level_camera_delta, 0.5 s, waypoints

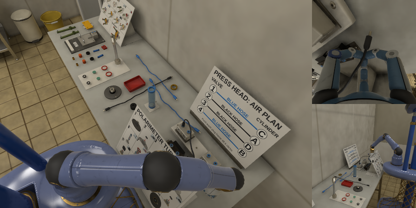R 207 930 230, -20 97 15, -48 4 -88, 2, tips 0 -10 132, 8 6 133, -6 3 132. Base. Camera 982, 0 81 59, 100 0 0

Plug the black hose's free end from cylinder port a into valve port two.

R503529498509500513504t500496500i503500500m495502501 B500499500
